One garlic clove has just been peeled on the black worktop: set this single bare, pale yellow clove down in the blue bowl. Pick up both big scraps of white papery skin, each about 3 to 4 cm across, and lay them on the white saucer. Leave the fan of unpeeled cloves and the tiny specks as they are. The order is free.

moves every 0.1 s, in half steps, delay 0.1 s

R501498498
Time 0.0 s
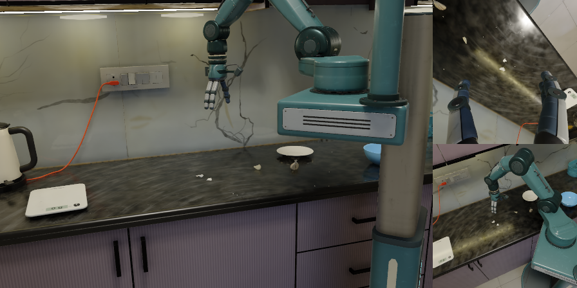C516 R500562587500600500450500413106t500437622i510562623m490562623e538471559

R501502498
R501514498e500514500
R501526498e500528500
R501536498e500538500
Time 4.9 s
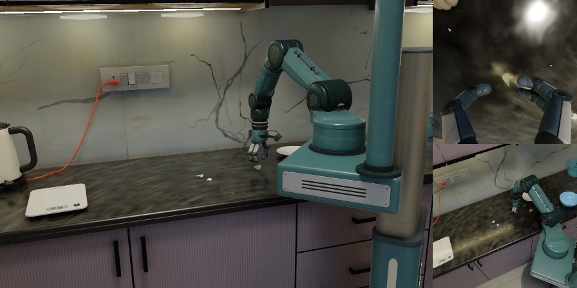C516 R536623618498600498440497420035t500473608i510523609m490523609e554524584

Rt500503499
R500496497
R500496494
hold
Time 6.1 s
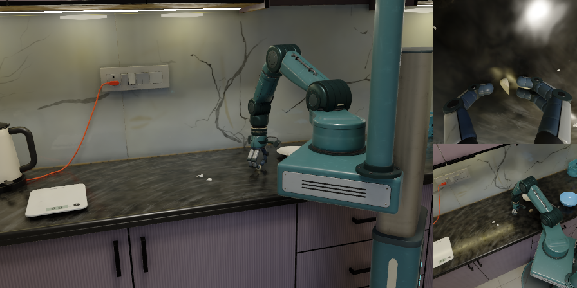C516 R536629618499600498440497420032t500476608i510523609m490523609e553528586

R501506498
hold
hold
Rt500503500i500496500m500496500
Rt500504500i500495500m500495500
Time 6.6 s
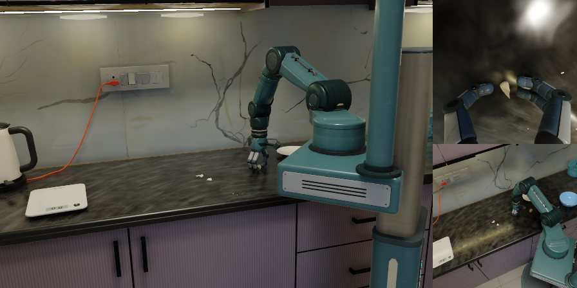C516 R536631618498600498440497420032t500476608i510523609m490523609e553529586

Ri500495500m500495500
Rt500503500i500495500m500495500
Rt500503500i500495500m500495500
Rt500503500i500495500m500495500
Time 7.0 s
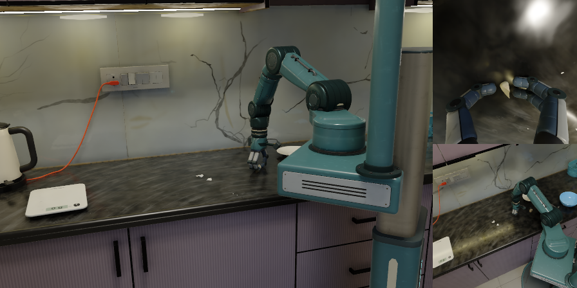C516 R536631618498600498440497420020t500481608i510516609m490516609e553529586

Rt500503500i500495500m500495500
Rt500504500i500495500m500495500
Rt500504500i500495500m500495500
Rt500504500i500495500m500495500
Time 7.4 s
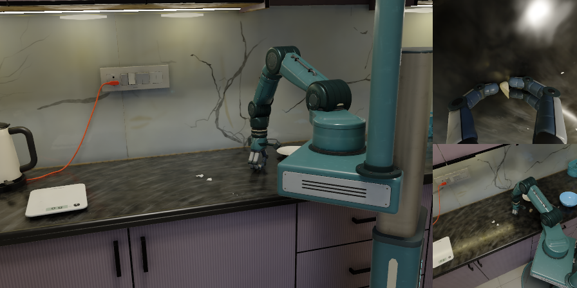C516 R536631618498600498440497420012t500484609i510511609m490511609e553529586

Rt500504500i500495500m500495500
Rt500505500i500495500m500495500
Rt500501499i500499500m500500499
Rt500502497i500499498m500498498
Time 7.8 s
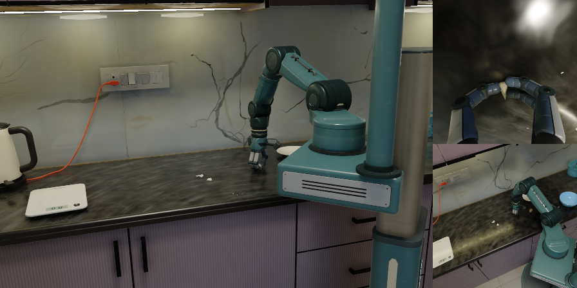C516 R536631618498600498440497420005t500488609i510507610m490507610e553529586

Ri500498498
R500494497t500504498i500497498m500497499
R500490497t500503499
R501486496
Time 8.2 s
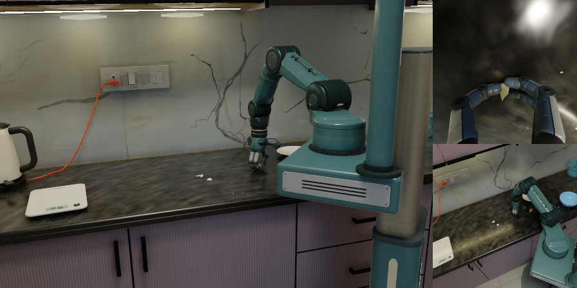C516 R536630618498600498440497420004t500488608i510506608m490507609e553529586

R501480496i500499500
R500474497
R501472498
R501480498
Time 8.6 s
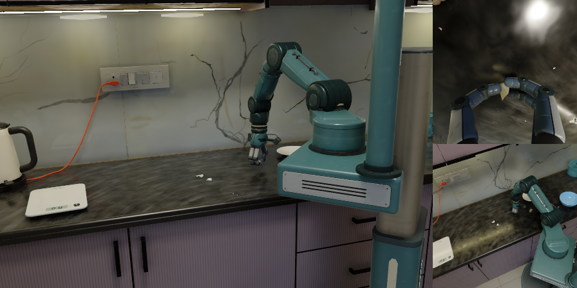C516 R536625618498600498440497420004t500488608i510506609m490507609e553525584

hold
hold
hold
R501468496
R505436497500502500500
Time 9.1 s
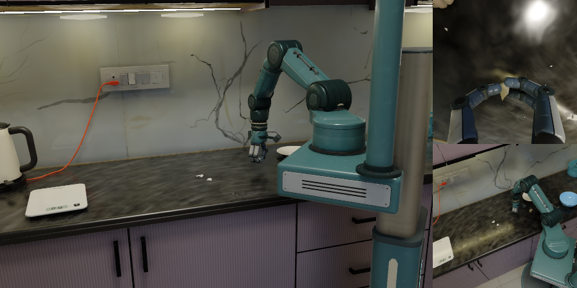C516 R536624618498600498440497420004t500488608i510506609m490507609e554525584

R527422497500506500500
R549426498500510500500
R575452499500512500500
R595480501500512500500
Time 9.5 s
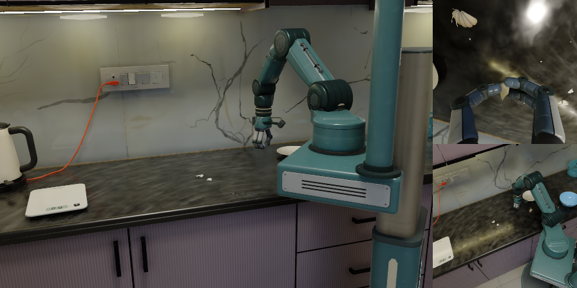C516 R541609618498600499437498422003t500488608i510506609m490507609e560515579

R602494502500512500500
R603498500498512499500
R602498499498512499500
R602498499500512500500t500502499m500496498
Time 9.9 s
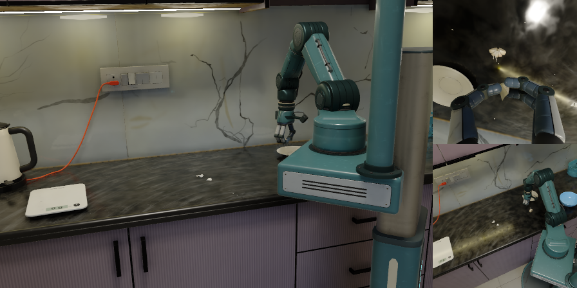C516 R563607619498600498430497429003t500488608i510506609m490507609e573512577

R602500502500512500500
R602500502500512500500
R601500501500512500500
R602498499501512498500
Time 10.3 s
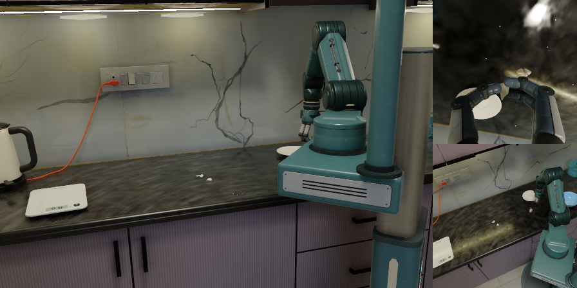C516 R586607619497600498424497435003t500488608i510506609m490507609e587512577

R602498502501512498500
R601500501498512499500
R601500501498512499500
R602500502501512498500
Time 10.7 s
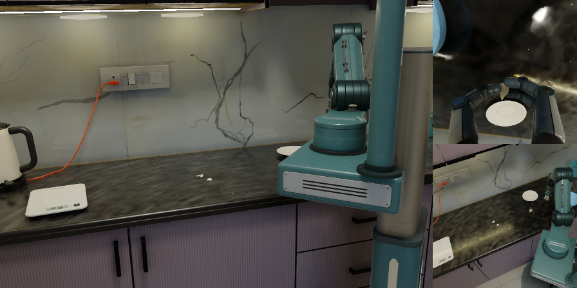C516 R612607620497600498417497444003t500488608i510506609m490506609e603515576

R602498502501512498500
R599498502501512498500
R599500502501510498500
R599502502500510500500
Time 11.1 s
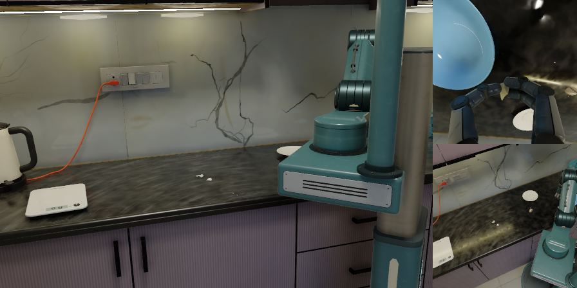C516 R635607620497600499413497451003t500488608i510506609m490506609e616522576

R595514501
R585534500501502498500
R555562501
R526580501
